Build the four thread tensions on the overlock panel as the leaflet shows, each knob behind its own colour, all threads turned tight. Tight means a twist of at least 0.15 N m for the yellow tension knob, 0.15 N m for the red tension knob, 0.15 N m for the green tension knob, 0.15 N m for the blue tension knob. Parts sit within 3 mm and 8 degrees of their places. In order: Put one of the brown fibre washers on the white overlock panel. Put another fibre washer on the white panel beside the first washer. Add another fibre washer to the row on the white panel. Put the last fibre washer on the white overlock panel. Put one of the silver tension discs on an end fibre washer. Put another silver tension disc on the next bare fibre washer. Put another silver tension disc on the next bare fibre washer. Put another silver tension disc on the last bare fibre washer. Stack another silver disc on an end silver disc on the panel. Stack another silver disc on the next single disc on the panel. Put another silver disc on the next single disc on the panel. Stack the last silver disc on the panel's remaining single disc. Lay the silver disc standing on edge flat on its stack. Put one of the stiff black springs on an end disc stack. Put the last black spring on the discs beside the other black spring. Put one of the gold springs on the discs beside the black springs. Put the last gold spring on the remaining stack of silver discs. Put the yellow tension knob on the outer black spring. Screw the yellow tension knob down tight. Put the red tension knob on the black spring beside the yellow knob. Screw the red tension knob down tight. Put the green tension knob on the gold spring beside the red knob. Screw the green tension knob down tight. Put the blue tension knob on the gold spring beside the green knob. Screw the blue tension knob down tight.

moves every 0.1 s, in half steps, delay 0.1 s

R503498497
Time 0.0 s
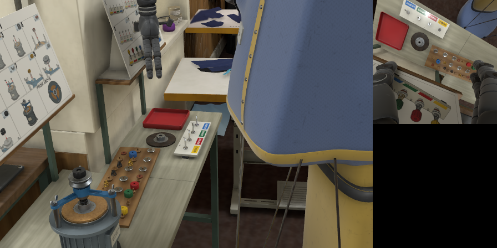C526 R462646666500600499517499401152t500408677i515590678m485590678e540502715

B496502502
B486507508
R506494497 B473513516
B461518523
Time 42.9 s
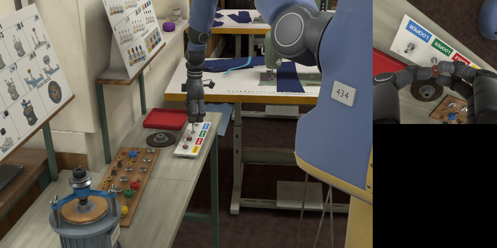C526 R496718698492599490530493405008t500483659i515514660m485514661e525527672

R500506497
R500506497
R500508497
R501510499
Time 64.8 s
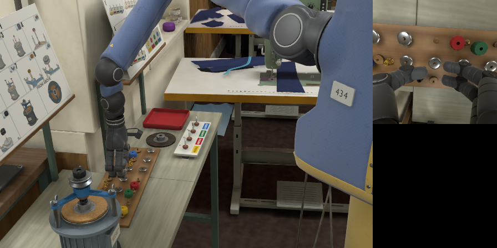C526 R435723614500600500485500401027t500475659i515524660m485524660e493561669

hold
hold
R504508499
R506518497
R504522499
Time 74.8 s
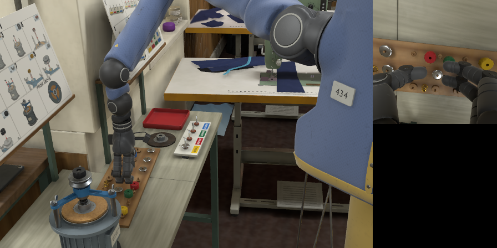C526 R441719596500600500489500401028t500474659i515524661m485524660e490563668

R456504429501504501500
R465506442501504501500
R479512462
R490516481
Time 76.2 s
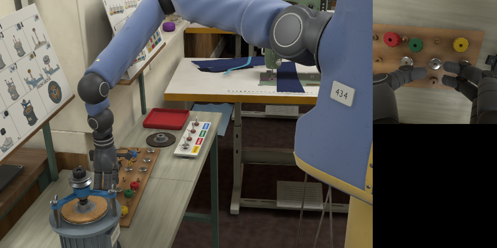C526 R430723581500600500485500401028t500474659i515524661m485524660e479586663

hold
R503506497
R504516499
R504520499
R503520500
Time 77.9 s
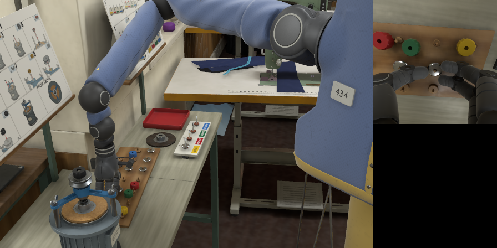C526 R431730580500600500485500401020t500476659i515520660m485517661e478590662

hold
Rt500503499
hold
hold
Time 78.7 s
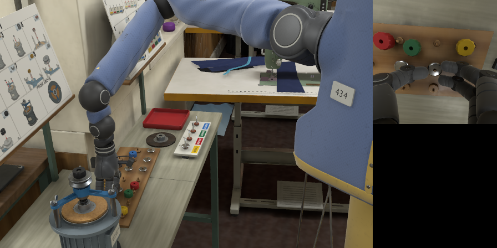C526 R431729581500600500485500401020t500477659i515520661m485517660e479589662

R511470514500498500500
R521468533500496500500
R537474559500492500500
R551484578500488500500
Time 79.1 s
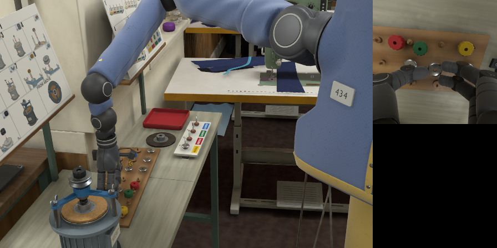C526 R433723584500600500487500401020t500477659i515520661m485518660e481582664

R555488588500486500500e546404516
R555488591499484499500t500503499i500496498m500498499e549410513
R557488593499480499500e549414511
R558488591500480500500
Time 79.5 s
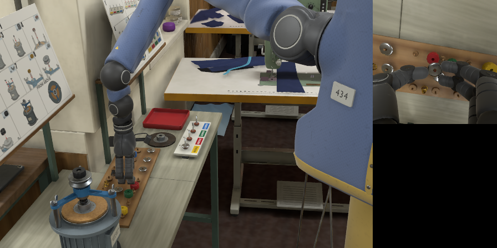C526 R444721603500600501497501400020t500477659i515520661m485517660e491561667

R558488591500480500500
R558488591499478499500
R557486593499478499500
R557488590500478500500
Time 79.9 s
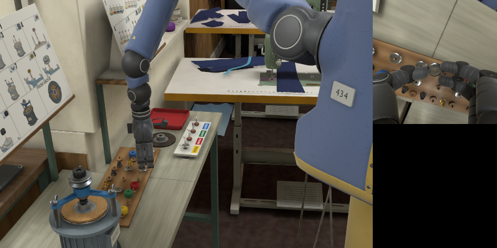C526 R458719626500600500516500401020t500476659i515520660m485517659e504539667

R557488590500478500500
R558488591500478500500
R557488593500478500500
R557488590500480500500e533474502
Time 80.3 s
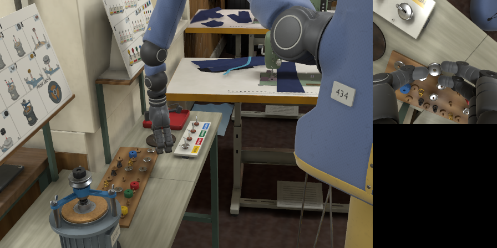C526 R469717644500600500531500405020t500476659i515520660m485517659e510531666

R557488590500482500500
R557490590500482500500
R554490587500484500500
R548490578500488500500
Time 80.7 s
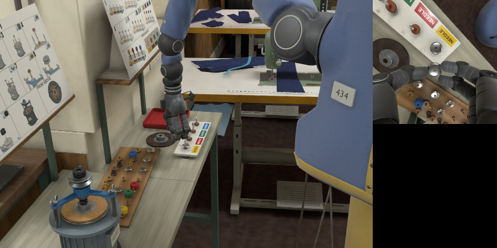C526 R482716664500600500545500411020t500476659i515520660m485517659e517524666

R543492564500490500500
R533496551500492500500m500499500
R521506533
R511514517503498500500
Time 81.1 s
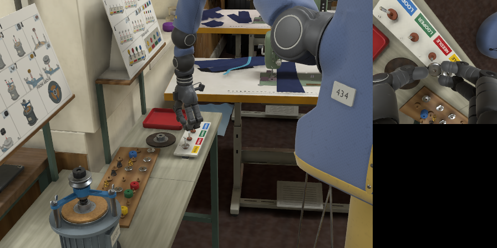C526 R491715680500600499553500415020t500476659i515520660m485517660e520522666

R506510506
hold
hold
hold
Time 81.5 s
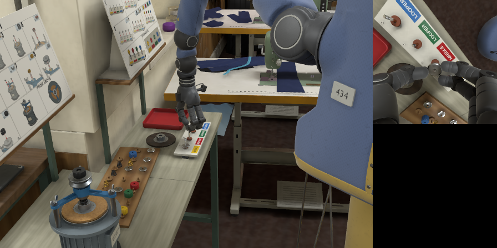C526 R492717681500600500553500415020t500476659i515520660m485517660e520523667

hold
R499498499
R497498497
hold
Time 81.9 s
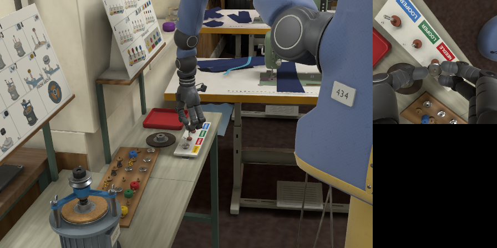C526 R492717681500600501553500415020t500476659i515520660m485517660e519523667

hold
hold
R501502499
R501506496
R501508496
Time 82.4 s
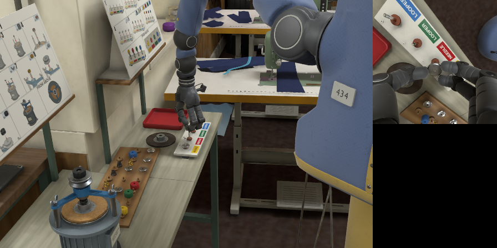C526 R492717681500600501553501415020t500476659i515520660m485517660e519523667

R500506497
R500506497
R501506499
R501508499
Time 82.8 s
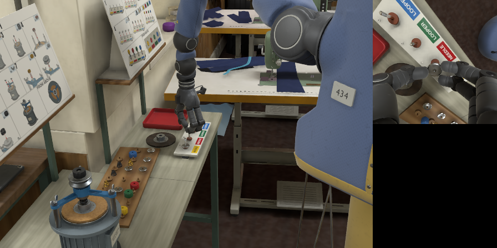C526 R492720681500600501553500415020t500476659i515520660m485517660e518525667

R501510499
R501516499
R501522499
R501524499
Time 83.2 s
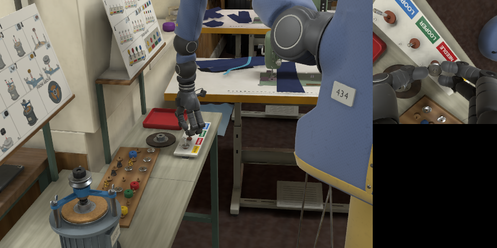C526 R492723681500600500553500415020t500476659i515520660m485517660e516529669

R501522499
R501514499
R501506499t500502499i500497499
Rt500501500i500499500m500499500
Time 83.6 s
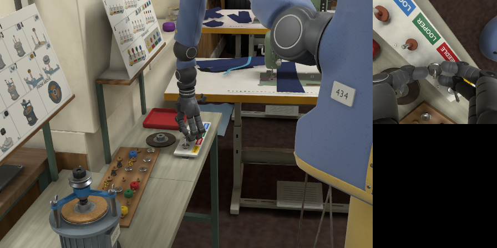C526 R492728681500600500553500415020t500476659i515520660m485517660e514532670

Rt500499500i500501500m500501500
Rt500498500i500502500m500502500
Rt500496500i500504500m500504500
Rt500497500i500504500m500506500
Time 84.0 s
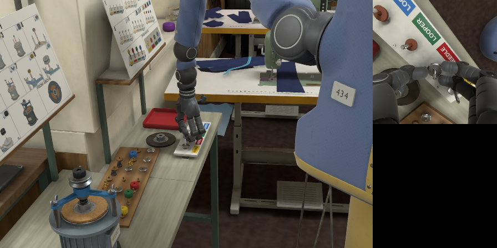C526 R492728681500600501553501415022t500475659i515521660m485518660e514533670

Rt500499500
Rt500501499
Rm500502500
hold
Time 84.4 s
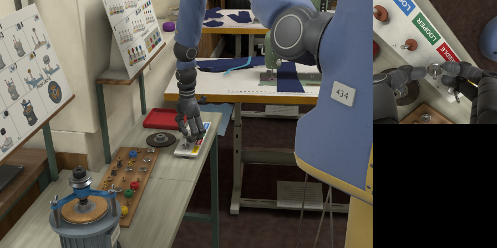C526 R492728681500600501553500415028t500474658i515524660m485524660e514533670

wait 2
R501484499
R501470499
R501456499e518474496
R500448494500502500500m500499500
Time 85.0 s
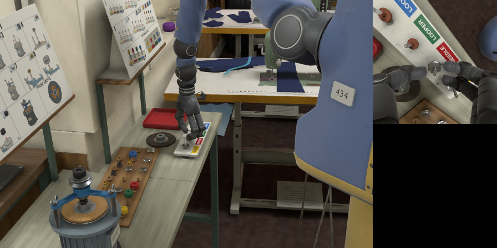C526 R492724681500600500553500415028t500474658i515524660m485525660e515530669

R488456473500506500500
R472472449499510499500
R459488426499518499500
R449500407500524500500
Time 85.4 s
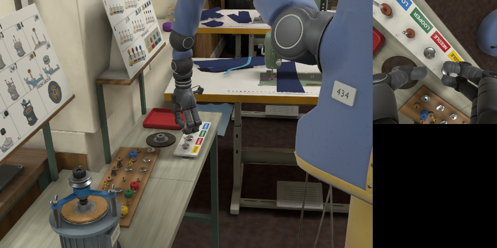C526 R488716673500600500547500412028t500474658i515524660m485524660e519523667

R445504400500528500500
R446504399500532500500
R448502400500534500500e474542511
R448504400500534500500
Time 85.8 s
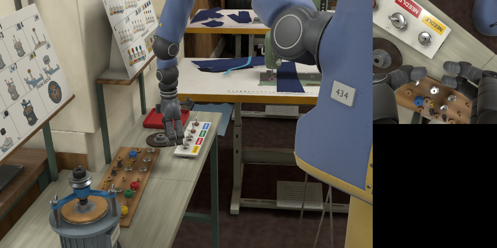C526 R475717652500600500526500403028t500474658i515524660m485524660e514527667

R445504400500536500500
R446504402500538500500
R445504400499536501500
R442504403500536503500
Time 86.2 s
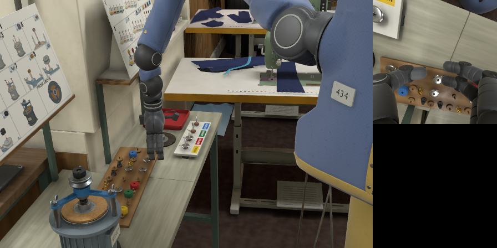C526 R463718630500600500498500400027t500474658i515524660m485524660e508537669

R433504411501534501500
R428504417500532500500
R426502424500528500500
R432502430500524500500
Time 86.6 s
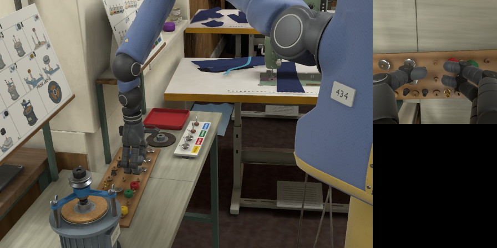C526 R445720608500600500470500405027t500474658i515524660m485524660e495556668

R441504440500518500500
R454506453501512501500
R471510470500508503500
R486514483
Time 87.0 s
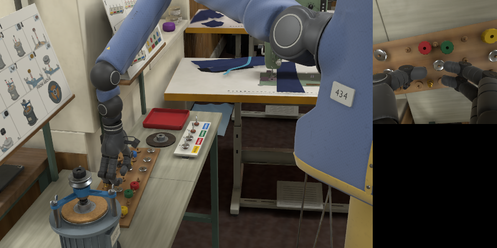C526 R434722598500600500460500408027t500474658i515524660m485524660e487570667

R496510493
hold
hold
hold
hold
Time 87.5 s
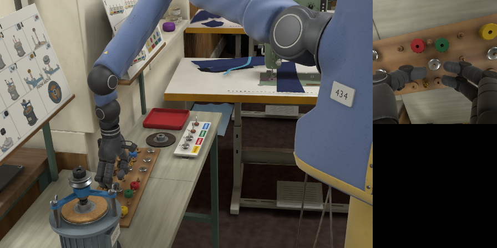C526 R433724597500600500460500408027t500474658i515524660m485524660e486572666

R503496500
R506496500
hold
R504496501
hold
